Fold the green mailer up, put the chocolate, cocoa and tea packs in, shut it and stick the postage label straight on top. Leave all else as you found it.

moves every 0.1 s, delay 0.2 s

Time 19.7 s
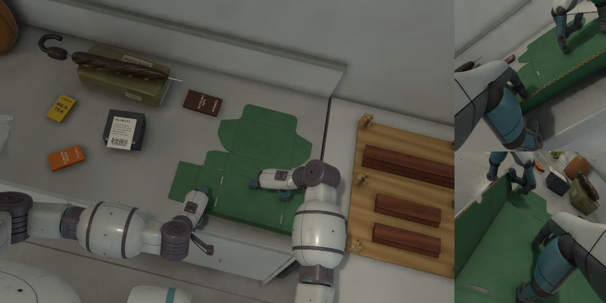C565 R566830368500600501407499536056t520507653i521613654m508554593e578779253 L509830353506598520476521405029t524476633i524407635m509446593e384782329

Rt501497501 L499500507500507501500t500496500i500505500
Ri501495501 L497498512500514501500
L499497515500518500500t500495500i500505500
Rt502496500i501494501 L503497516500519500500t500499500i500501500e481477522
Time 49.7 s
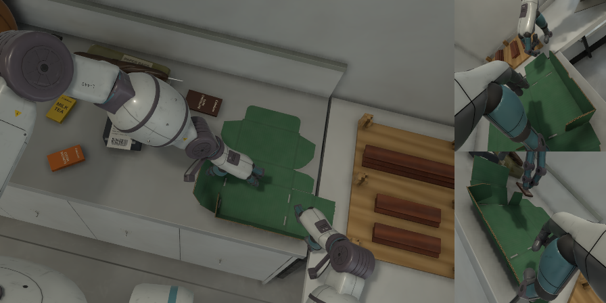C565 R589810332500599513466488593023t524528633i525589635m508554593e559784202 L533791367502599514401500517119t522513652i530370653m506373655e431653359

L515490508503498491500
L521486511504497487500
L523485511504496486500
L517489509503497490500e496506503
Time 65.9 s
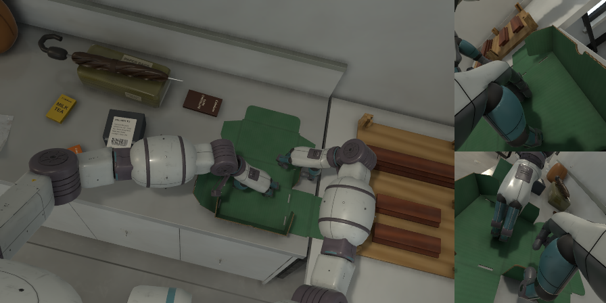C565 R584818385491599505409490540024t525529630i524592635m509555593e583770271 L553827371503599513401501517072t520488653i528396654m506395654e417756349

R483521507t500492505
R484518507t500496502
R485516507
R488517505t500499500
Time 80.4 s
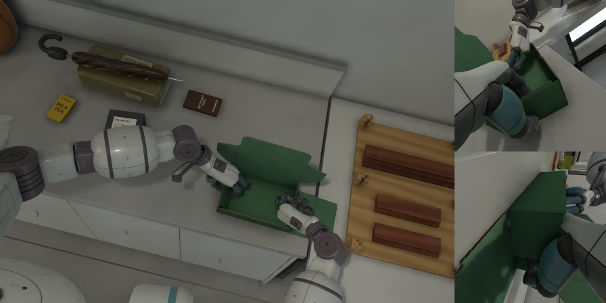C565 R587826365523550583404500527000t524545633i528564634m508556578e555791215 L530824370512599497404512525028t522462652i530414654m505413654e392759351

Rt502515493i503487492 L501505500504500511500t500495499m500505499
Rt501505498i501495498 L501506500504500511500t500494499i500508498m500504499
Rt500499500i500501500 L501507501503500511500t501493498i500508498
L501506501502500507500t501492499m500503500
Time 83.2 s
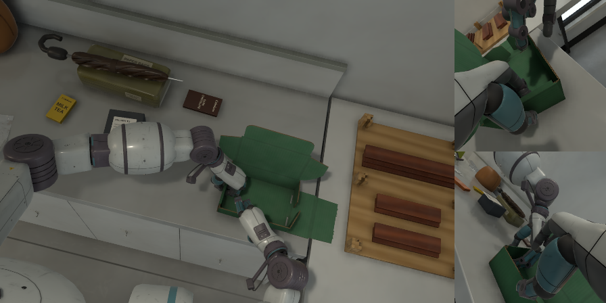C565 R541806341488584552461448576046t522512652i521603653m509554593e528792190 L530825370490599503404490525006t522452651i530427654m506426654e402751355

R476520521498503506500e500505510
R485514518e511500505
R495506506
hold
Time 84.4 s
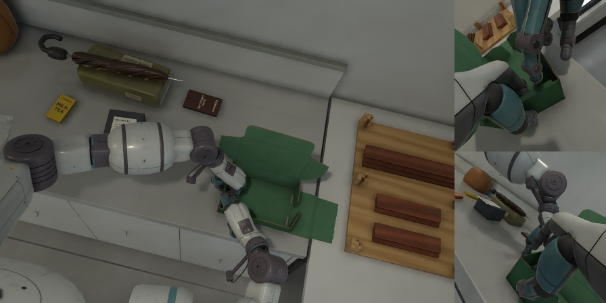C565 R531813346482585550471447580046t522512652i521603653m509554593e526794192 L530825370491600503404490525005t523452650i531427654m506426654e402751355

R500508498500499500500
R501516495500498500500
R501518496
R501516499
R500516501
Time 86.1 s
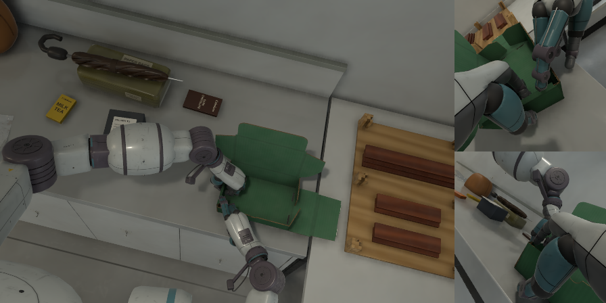C565 R531822344479580556471440575054t521512652i519619652m509554593e523793189 L529825370491600503404490525004t521453651i529429653m506427653e402751355

Ri506453497 Lt501496499i500503499m500501500
Ri507453496 Lt500501500i500499500m500499500
Ri507453495
Ri507452494 Lt500500499i500499500m500499500
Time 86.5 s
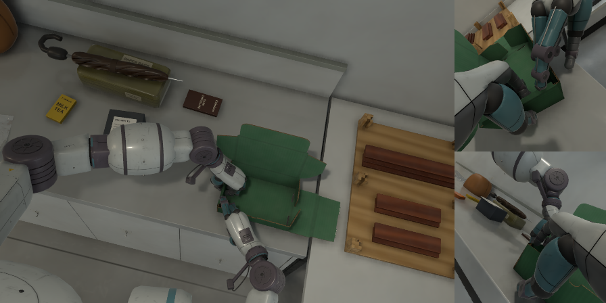C565 R531821344479580556471440574052t522512652i519616652m509554593e523793189 L530825370491600503404490525006t521454651i529428654m506427653e403751355

Lt501500500i500499500m500499500
Lt501502500i500496500m500496500
Ri507453494 Lt501508501i500492500m500492500
Lt501511502i501490501m500493501
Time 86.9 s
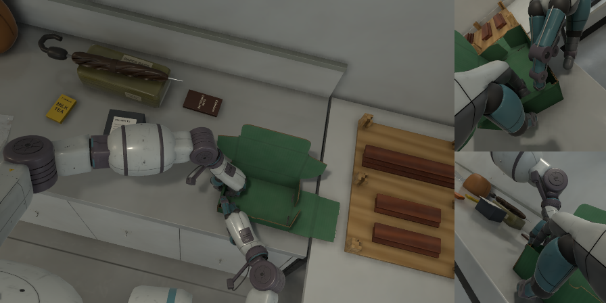C565 R532821345479580557471440574051t522512652i519614652m509554593e523793189 L530826370491600503404490525010t521456651i529426654m506425653e403751355

Lt500508502i501491501
Li501496501
Li500501500m500499500
R499518501 Li500503500m499499500
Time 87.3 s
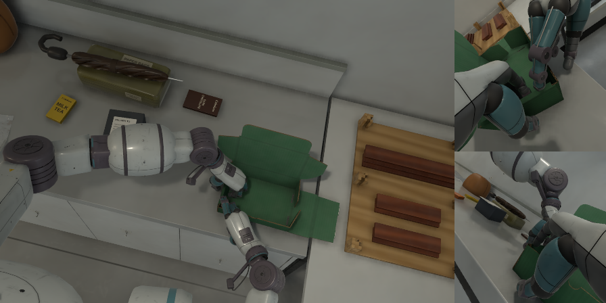C565 R532821345479580557471440574051t522512652i519614652m509554593e523793189 L530825370491600503404490525029t522466653i530415654m506418654e403751355

R499507501
R499495500i508454494 L502497505499500499500t500497500i500502500
R498486499 L506483514498499494500t500498500e495495503
R497480494 L507474519497498491500t501491498i500506498m501503499
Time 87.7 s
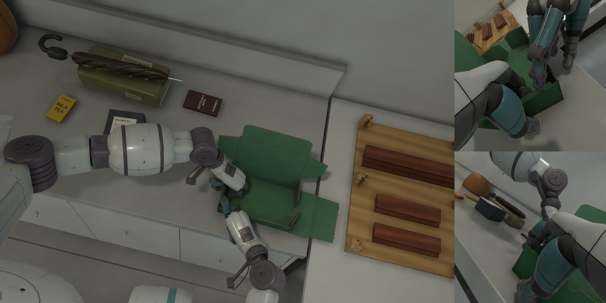C565 R532819345479581555471441576047t522512652i520605653m509554593e525793189 L530826370491600503404490525029t522466653i530417655m505416654e402751355

R495475482i502479495e502492487 L504482513498498493500t502481494i500512496m501506498
R493471475i497518505e496489480 Lt503469489i500519494m501510497
R494483482t499500500i495531507e497492485 L501501498t503470488i499520493m500510496
Rt498500500i495529505 L497502500i499521493m500510497
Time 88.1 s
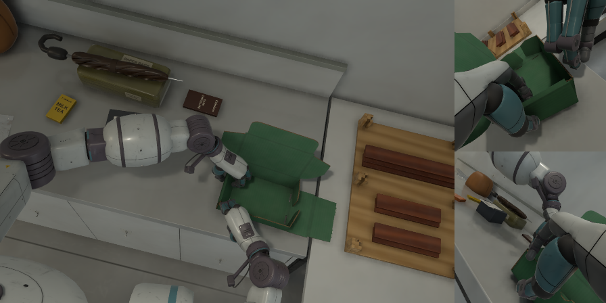C565 R530809340480584550470446579029t522512652i527569647m509554593e526790185 L532818376500600500403500523018t522458652i530421653m506420653e400750356

R500502500t500500499i497516501 L484503505t503475490i499521493
L471503509i500521493m501510497
Rt501500500 L465503510t503476490i500521492m501510496
R499501499i500501500 L465502509t504474490i500522492m500511496e470499500
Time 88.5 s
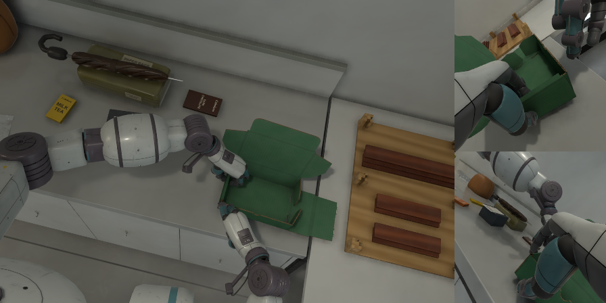C565 R530806337480585550469447579045t521513652i521601654m509554593e526789183 L528818377500600501403500523011t522454650i529423653m506422653e394751356

L466502509e471497500
L467502510e472497500
L467504509
L467503510
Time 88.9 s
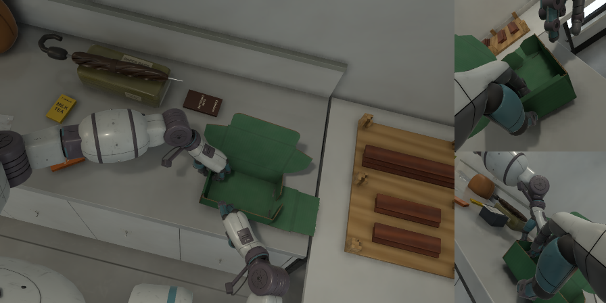C565 R529806337480585550469447579046t522512652i521603653m509554593e526789183 L513817381501600501403500523010t522454651i530424654m505423653e381749356

L466501511
R506500499499498499500t500501498i500498496 L470501509t502483494i500514495m501507497
R525497500496493497500t500505492i501495490 L483501504t500496499i500503499m500502500
R543494501493488495500t502509485i503492485e566485517 L496502501t500501500i500499500m500499500
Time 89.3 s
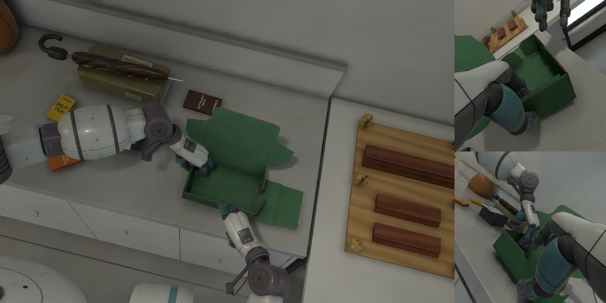C565 R529806337480585549469447579045t522512652i521603653m509554593e527789184 L499818385501600501403500523010t522454651i530424654m505423653e369749354

R552493502491485494500t502509484i501497492e574480522
R552494501491485493500t502504490i502497492 L502499500t500499499m500500499
R550494503491485493500t500503497i500498499 L499486500t500499499i500500499m500500499
R548498506491485493500t500499500i500500499 L498475500t500501499i500498499m500497499e496487507
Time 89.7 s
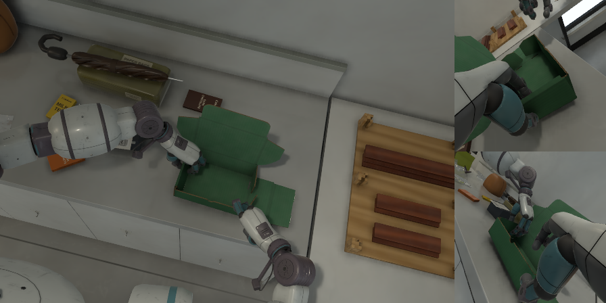C565 R547803338479590538452457576031t524523636i523595640m509554593e555781193 L497818386500600501403500523017t522458652i530421654m505421654e368749354

R544508513491485494500t499500500i500499500 L499470500i500498500m500497500e496484508
R540520520491486494500t500503500i501496498m500500498 L501475499499498500500i500498500
R535528526492486493500t500507499i501492497m500499496 L505485498499491500500
R530531528492486493500t501499500i500501500m500500499 L507494496499484500500t501498500
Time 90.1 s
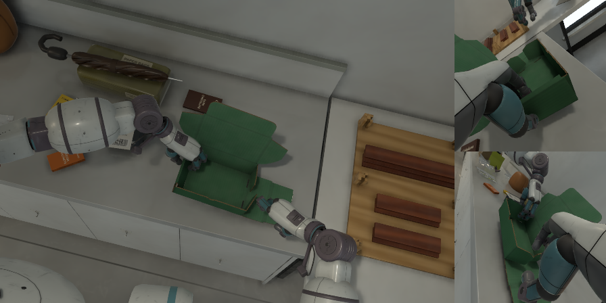C565 R566805342482596523432471567030t524523635i524593638m509554593e578771209 L496808386500600501403500523022t521460651i530418654m505418653e366744357

R528532528492486493500t501499498i500502499m500501502 L507498495500481500500t501501501i500498501m500498501
R525527524493487493500t500496499i499504499m500501503 L507497495500481500500t500504502m500499501
R514515513495493496500i500501499 L507498495500481500500t500500501i500501500m500501500
R504505504498498498500 L507498495500481500500t501494499i500505499m501504499
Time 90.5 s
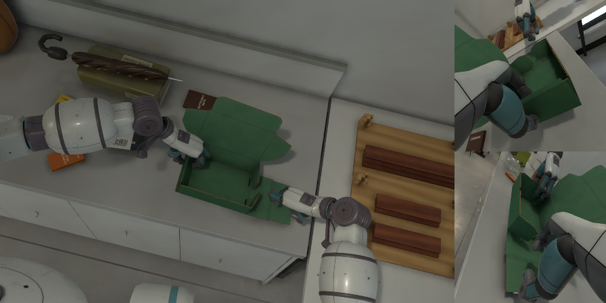C565 R579818353487599509417485554027t524525634i524591636m509554592e589765232 L499804384500600500400500500026t521462652i530417655m505415655e365744356

L507496494501481499500t501494499i500504499m501503499
L507496494501481499500i500502500m500503499
L507497495500481500500t502496499i500499500
L508498496500481500500t503497499
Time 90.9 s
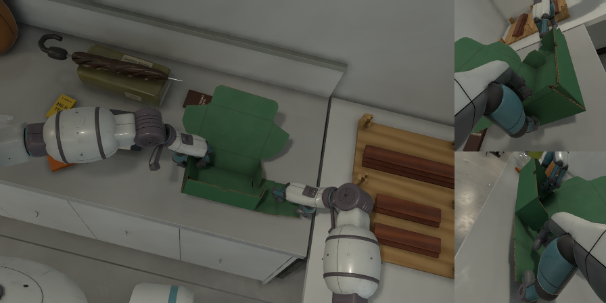C565 R581821355490599505414488550029t524524634i524592635m509554593e590765234 L502803382500600500404500473027t520465653i530419654m506415655e365748354

Rt500500499 L509498496501480500500m500503500e511512495
L508499495500480501500
L508497495500480501500t506490499i500502500
Rt501500500 L508498495501480501500t507487498i500504499m499505498
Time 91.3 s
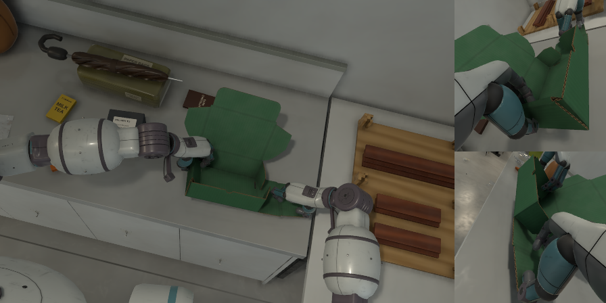C565 R581821355490599505414489550029t524524633i524592635m509554593e590765234 L505802381501600500415501447033t517469653i530418654m506413655e369753352

L508498495501480501500t509486498
L508497496500480501500t510487498i500501500
Rt502500501 L508498496500479501500
L507499497500481501500t514486499m498509498
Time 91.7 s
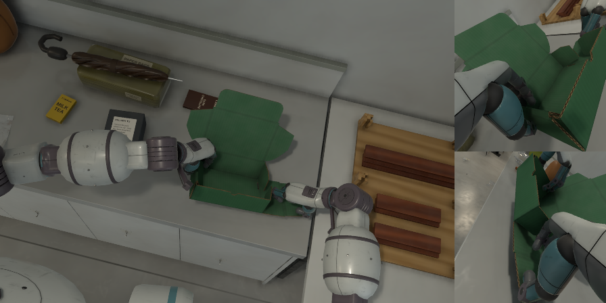C565 R581821355490599505414489550029t523524632i524592635m509554593e590765234 L508801379501600500433501426034t512470653i530421653m507410656e376759349

L505500499500488501500t517485499i500501500
L502500501t515485499
Lt516486500i499500500
Lt516487500i500498500m498508498
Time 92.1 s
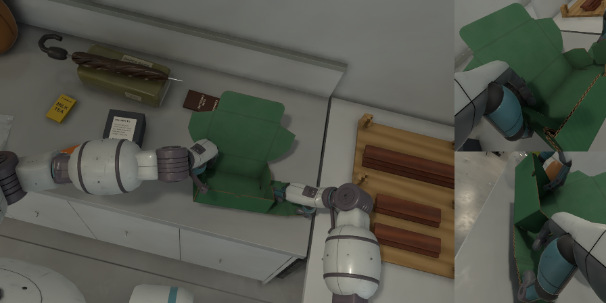C565 R581820355490599505414489550029t524524633i524592635m509554593e590765234 L511800377502600500446501416036t506473652i530421654m508411656e381762348

Rt502499501 L500504502t516489500m498507498
L499510501500498502500t516489500i500498500e502500500
L499517501500499502500e500502499
L499520501500500501500t516487500
